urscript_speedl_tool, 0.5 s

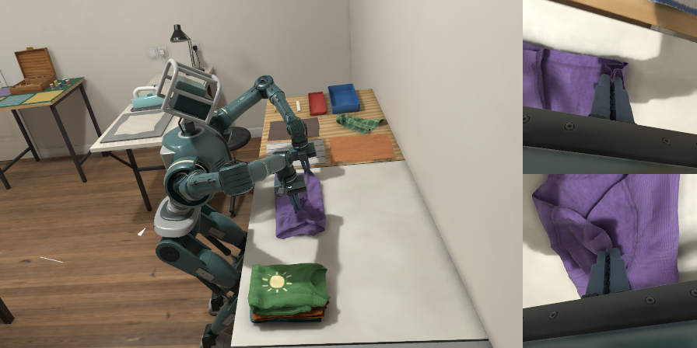R 7 897 1230, 16 99 0, -99 16 6, 4. L 69 922 1515, 13 99 -1, 99 -13 -5, 3. Base. Camera 950, -7 51 86, 99 14 0

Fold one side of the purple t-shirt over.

speedl(in_tool([0.003, 0.010, 0.003, -0.01, 0.00, 0.00]), a=5) # right
rq_move(241) # right
speedl(in_tool([0.000, -0.002, 0.001, 0.01, 0.00, 0.00]), a=5) # left
rq_move(243) # left
set_base([0.000, 0.000, 0.000])
